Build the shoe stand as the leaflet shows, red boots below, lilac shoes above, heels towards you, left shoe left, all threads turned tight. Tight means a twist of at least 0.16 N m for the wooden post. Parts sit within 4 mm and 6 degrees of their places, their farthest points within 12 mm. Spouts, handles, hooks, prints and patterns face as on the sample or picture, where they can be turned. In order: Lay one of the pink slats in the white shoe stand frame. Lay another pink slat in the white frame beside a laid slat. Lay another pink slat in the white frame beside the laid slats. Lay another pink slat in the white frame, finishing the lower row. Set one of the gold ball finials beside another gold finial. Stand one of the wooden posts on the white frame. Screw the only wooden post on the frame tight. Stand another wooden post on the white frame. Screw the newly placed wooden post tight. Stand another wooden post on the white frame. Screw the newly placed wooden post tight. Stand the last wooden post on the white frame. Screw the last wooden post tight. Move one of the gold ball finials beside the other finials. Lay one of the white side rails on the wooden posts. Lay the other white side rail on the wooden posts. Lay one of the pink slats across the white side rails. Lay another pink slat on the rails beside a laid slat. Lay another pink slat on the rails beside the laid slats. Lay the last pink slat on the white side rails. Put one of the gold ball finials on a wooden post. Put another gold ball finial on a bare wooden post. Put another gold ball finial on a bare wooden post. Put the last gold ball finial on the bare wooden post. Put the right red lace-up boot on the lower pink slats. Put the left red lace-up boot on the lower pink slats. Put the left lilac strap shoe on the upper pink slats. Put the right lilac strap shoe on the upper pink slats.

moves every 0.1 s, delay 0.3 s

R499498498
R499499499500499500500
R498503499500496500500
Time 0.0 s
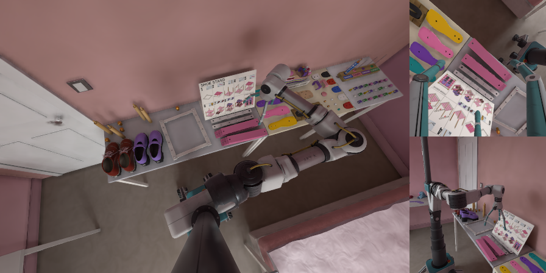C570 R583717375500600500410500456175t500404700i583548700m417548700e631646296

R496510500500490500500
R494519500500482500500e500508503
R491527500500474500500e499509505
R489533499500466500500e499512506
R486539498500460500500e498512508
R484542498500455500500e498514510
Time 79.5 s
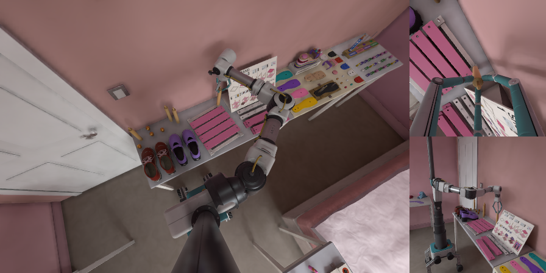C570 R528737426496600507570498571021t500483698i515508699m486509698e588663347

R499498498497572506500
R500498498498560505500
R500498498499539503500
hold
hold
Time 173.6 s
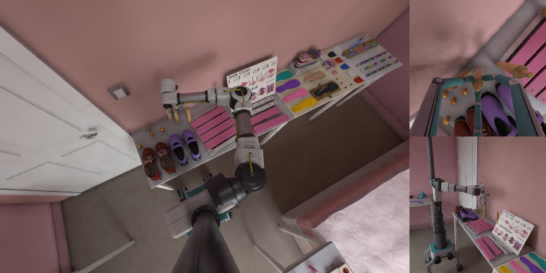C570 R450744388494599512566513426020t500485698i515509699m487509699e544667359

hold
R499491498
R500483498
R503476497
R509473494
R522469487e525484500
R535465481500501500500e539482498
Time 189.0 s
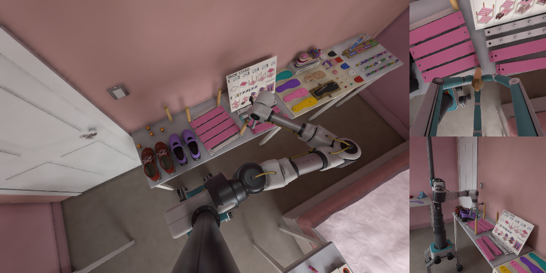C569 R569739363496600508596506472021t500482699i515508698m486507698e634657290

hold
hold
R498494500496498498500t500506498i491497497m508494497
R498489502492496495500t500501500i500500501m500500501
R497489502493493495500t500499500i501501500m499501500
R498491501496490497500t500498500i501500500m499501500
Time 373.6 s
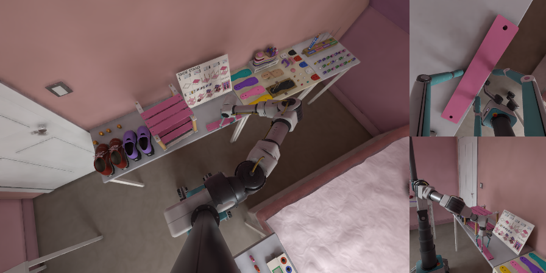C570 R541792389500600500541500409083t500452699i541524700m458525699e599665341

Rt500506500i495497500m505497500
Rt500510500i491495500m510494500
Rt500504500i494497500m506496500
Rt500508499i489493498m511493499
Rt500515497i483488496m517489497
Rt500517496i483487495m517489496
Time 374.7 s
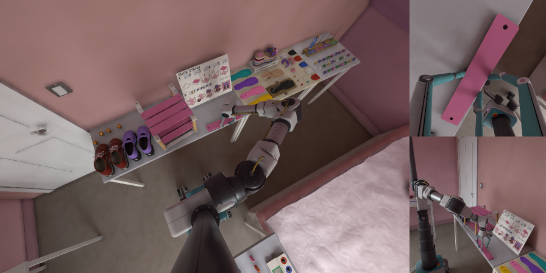C570 R541792389500600500541500409058t500458699i525519698m474520698e599665341

Rt500518498i500486499m500487499
R499497499i500487499
R499491499t500518497i500488499m499488499
R499482498t500519497
R500469498i500487498m500487498
R501458498500499500500
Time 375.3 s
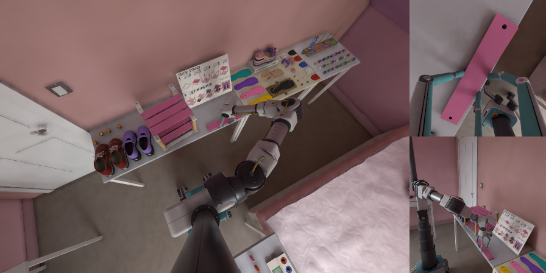C570 R541792389500600500541500409059t500456700i527518699m473518699e599665341

R500445499
R499436499500498500500t500521496i499486498m501486498
R499430498500498500500t500523496i498484498m502484498
R499427498500498500500i497484498e516482486
R497427499500498500500e512482490
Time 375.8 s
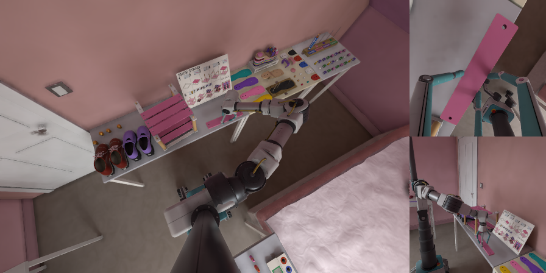C570 R541774389500600500542501409059t500456699i526517698m473518698e605660336

R492428500499498500500e505482493
R482431500499497499500i498485498
R471436502t500522496i487490496m513491496
R457445503500497499500
R446456505500497500500
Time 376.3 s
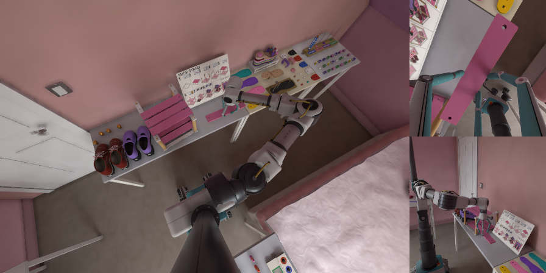C570 R539745389499600500544501410058t500456699i526517699m473517698e609652333

R438470506t500517498i494488498m505489499e458483532
R432481507500498500500t500514499i500490499m498491500e451485534
R430490507500498500500t500511499i504492500m495493501e447487533
R428494507t500510499i506494500m493495500e444491531
R428497507500498500500t500509499i507495501m493496501e442493528
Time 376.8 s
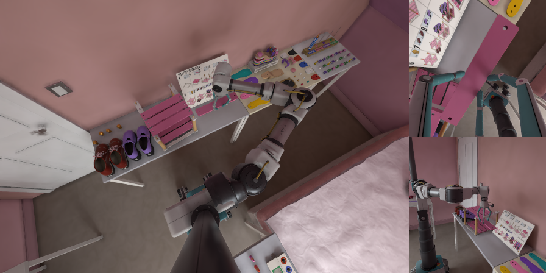C570 R518729392500600500548500412055t500457699i523519698m477519698e595645343

R428497507e440495525
R429497507500498501500t500514498i498491499m502492499e439498522
R429497507501498501500t500519497i489487496m511487496e439499518
R429497507501498501500t500521497i485485495m515484495e436500515
R428497506501498501500i487485496e433502512
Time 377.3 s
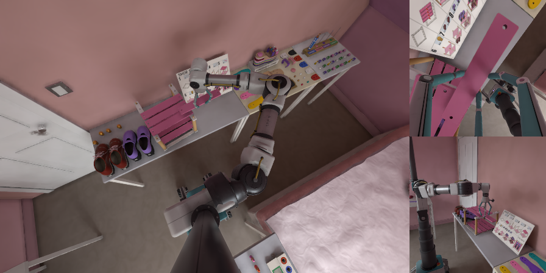C570 R489728395500600499550499413061t500457699i527519699m472520699e570642355

R428497507501498500500i491486497m509487497e430503508
R428497507501498500500t500518497i497489498m503490498e428505504
R429497507501498500500t500515498i501491499m499492499e428505499
R429497506500498501500t500513498i504493500m496494500e426508495
R429496506501498501500e423509490
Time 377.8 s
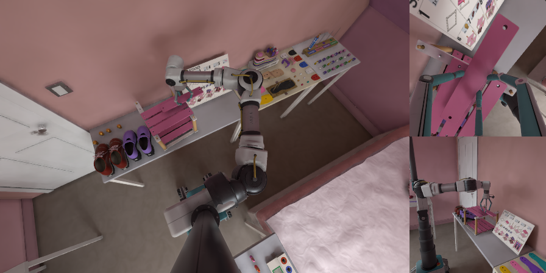C570 R463727398500600500552500415055t500457700i523518698m476518698e549641359

R431497506501498501500i502492500m498493500e422512484
R438499506t500515498i499490499m501491499e425514480
R448502505
R465507503501499500500
R481512500i501490499m499491499
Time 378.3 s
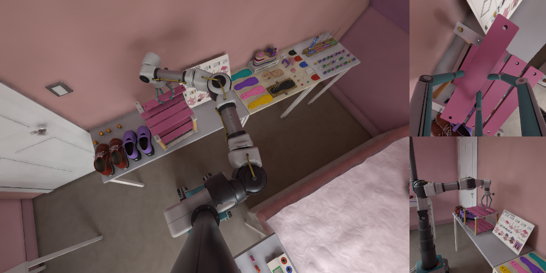C570 R432726402500600499555500416057t500457700i525519698m475519698e512644355

R492512499t500514498i502491499m498492499
R498509499
R500505499
Rt500516498i500489499m500490499
Rt500517498i498488499m502489499
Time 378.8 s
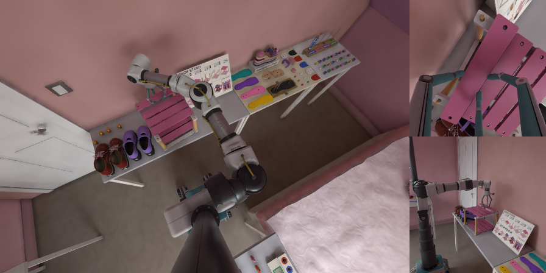C570 R424730403500600500556500417057t500457700i525519698m475518698e500649350

Rt500518497
Rt500517497m501489499
Rt500516498i500489499m499490500
Rt500515498i501490499m498491500
Ri502491499
R501500499t500513498i503492499m497493499
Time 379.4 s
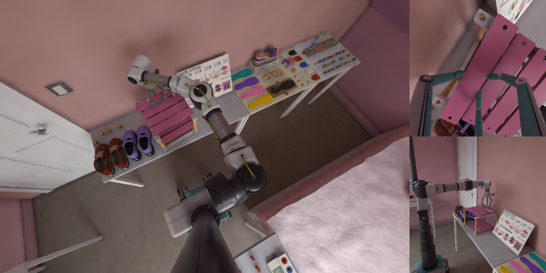C570 R424731403500600500556500417057t500457699i524518698m475518698e500650350

R502502500
R502505500i503492500
R502506499t500516498i499490499m501490499
R501507498t500521497i495487498m505488498
R500506498t500519497
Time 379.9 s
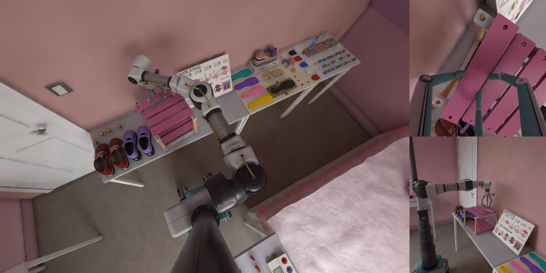C570 R424731404500600500556500417058t500456700i525519698m474518698e500650350

R500506498t500518497i497488498m503489498
R499506498t500517498i500489499m500490499
R500506498t500516498i501490499m498491500
Rt500515498i501490499
hold
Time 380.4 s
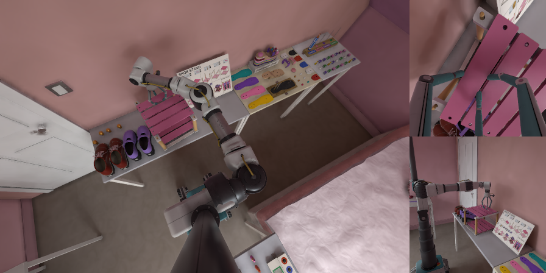C570 R424735404500600500556500417056t500456700i524518698m475518698e500652351

Ri502491499
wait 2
R500499499t500508499i501495500m499496500
R499498500t500499500i500500501m500500501
Ri501500500m499500500
Rt500498500i502500500m498500500
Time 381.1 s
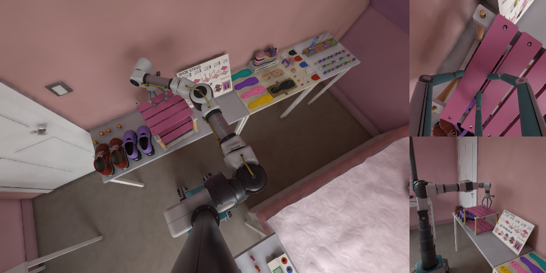C570 R424736404500600500556500417057t500456700i525518698m474518698e500653351

Rt500498500i503500500m497500500
Rt500497500i504501500m496501500
Rt500494500i515505500m486505500
Rt500496500i520505501m482505501
Rt500499500i522505501m481505501
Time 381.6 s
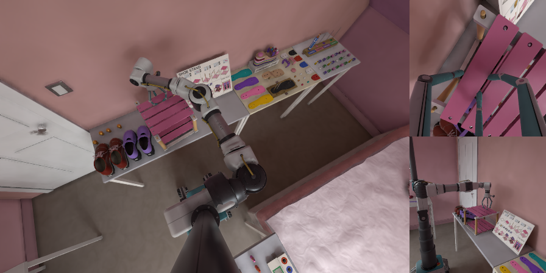C570 R424736404500600500556500417061t500453700i524520698m474520699e499653350

R501499497t500503500i518505501m485505501
R501494497t500504500i514505500m489505500
R502485497i512505500e498491499
R504478492m495505500
R507476484i503503501m499504500
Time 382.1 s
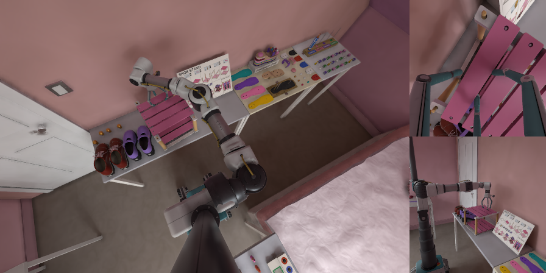C570 R424736404500600500555500417084t500452700i543522699m456522699e499653350

R513478472i494499501m505500500
R519481460i490497500m507497500
R522483455i491497500m507496500e547479514
R520486458
R514491469
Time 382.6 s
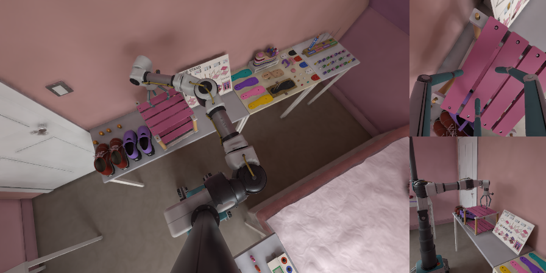C570 R427729399500600501556501417090t500453700i548526700m454527699e505648353

R507495482i499500500
hold
hold
hold
R500499498
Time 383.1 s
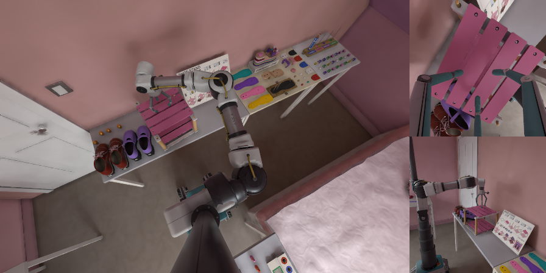C570 R432725387500600501556501417082t500453700i541524700m459523699e519641357

hold
B501504500
B502512500
B504521500
B506530500
B507538500
B508545500
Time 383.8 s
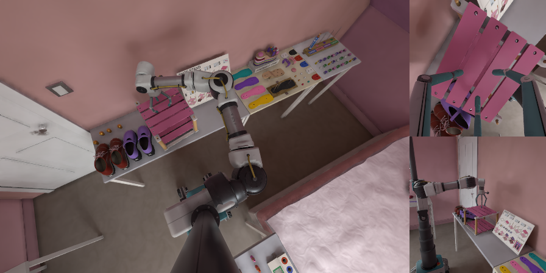C570 R431725386499600500555500417082t500453700i541524700m459523699e515641355

B510551501
B511556501
B512560501
B513564500
B514567500
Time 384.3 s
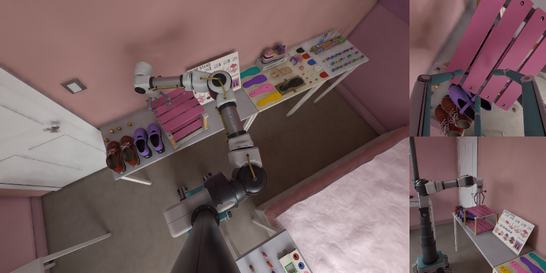C570 R430724385500600500556500417082t500453700i541524700m459523699e512641355

B513569501
B513570501
B513569501
B513567501
B513564501
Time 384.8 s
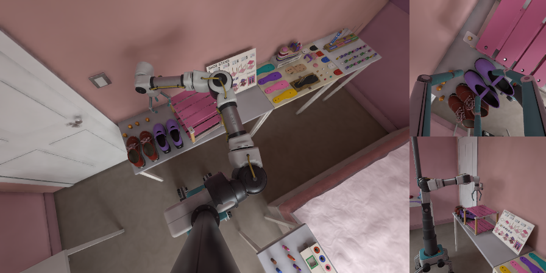C570 R431725386500600500556500417082t500453700i541524700m459523699e514641355

B512561500
B511556500
B510550501
B509543501
B507536500
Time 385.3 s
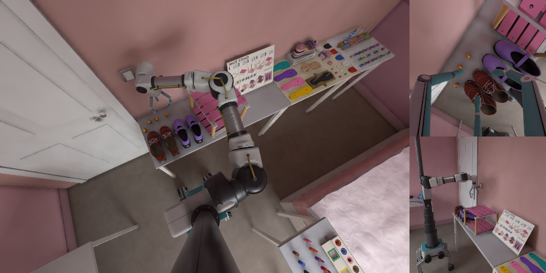C570 R433725386500600500556500417082t500453700i541524700m459523699e518641356

B505529500
B504520500
B502511500
hold
hold
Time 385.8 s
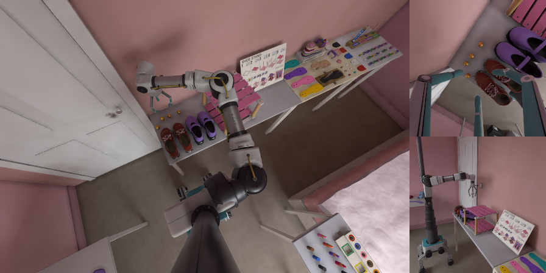C569 R434725387500600500556500417082t500453700i541524700m459523699e522641358

hold
hold
hold
hold
hold
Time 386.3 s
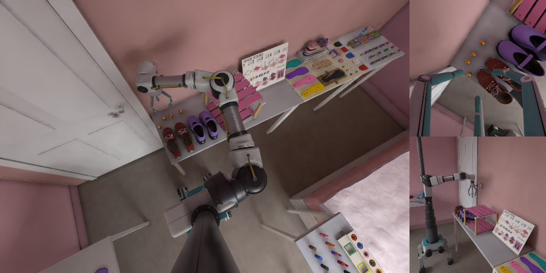C570 R433725387500600500555500417082t500453700i541524700m459523699e520641357

hold
hold
hold
R503507503500508500500t500504500i496498500m504498500
R508517508500517501500t500510500i491495500m509495500
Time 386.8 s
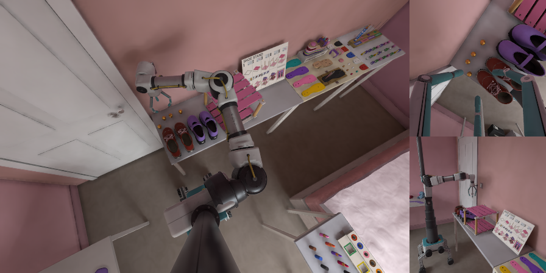C570 R433725386500600500556500417082t500453700i541524700m459523699e520641357

R514532516501530502500t500512500i490494500m510494500
R519544522501540503500t500512500i490494500m510494500e514523506
R524554527500550503500t500502500i498499500m502499500e515526505
R526560531500556504500t500506498i492495498m508496498e513530505
R528563532499559504500t500503500i498499500m502499500e514532503
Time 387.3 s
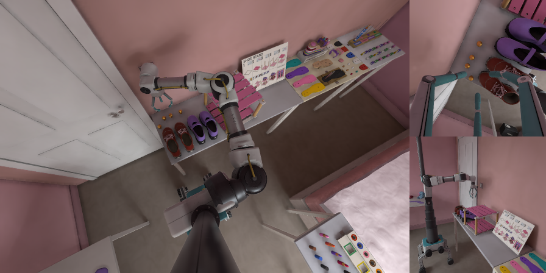C570 R436733391499600501531501405057t500466700i531518700m469517699e523645358

R528565532499559504500t500504500i496498500m504498500
R527562532499558504500t500502500i496498500m504498500
R525560529499555504500t500510498i486492497m513492497
R520552523499544504500t500501500i499499500m501499500e501532498
R515544516499532503500t500498501i504502501m496502501
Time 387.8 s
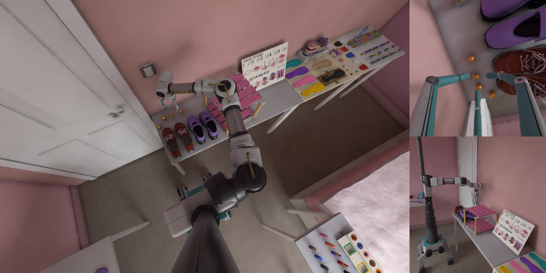C570 R446757403495600502460499409046t500471699i526515699m474515699e527655359

R508532508500518502500m493504502
R503522503
R500512499
hold
hold
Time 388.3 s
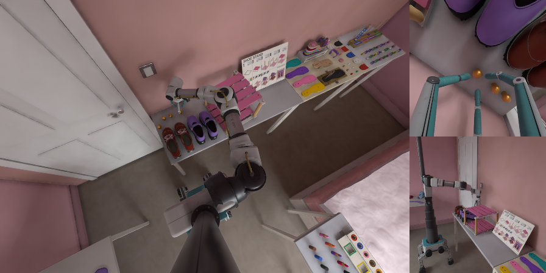C570 R452777411492600503419495441043t500472699i524514699m476514699e527669358

hold
hold
R501506498
R501514498
R501518497
R500517498500499499500
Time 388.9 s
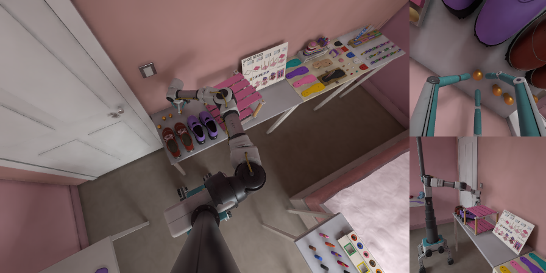C570 R452779412492600504419495441043t500472699i524514699m476514699e527670358

R500514498
R500512498
R500507498
hold
hold
